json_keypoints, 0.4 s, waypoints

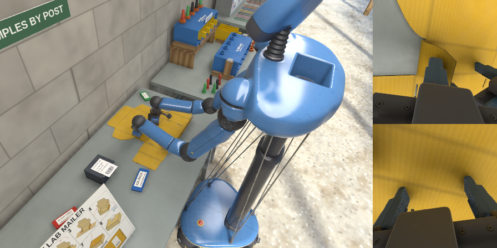R 576 -25 15, 2 1 -100, 48 -88 0, 93. L 607 94 58, 27 -38 -89, 6 -91 41, 0. Base. Camera -38 954 1207, 27 -66 -70, -88 -46 9
{"right": {"points": [572.6, -26.6, 135.0, 548.3, 24.3, 14.9, 602.8, -74.7, 15.1]}, "left": {"points": [575.0, 139.8, 164.2, 607.8, 85.3, 62.0, 606.7, 103.5, 53.8]}, "base": [0.0, 0.0, 0.000]}

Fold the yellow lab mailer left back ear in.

{"right": {"points": [569.6, -27.4, 120.8, 544.7, 22.5, 0.2, 600.3, -77.0, 1.4]}, "left": {"points": [587.5, 109.9, 137.4, 611.8, 54.3, 33.4, 610.6, 72.7, 25.2]}}
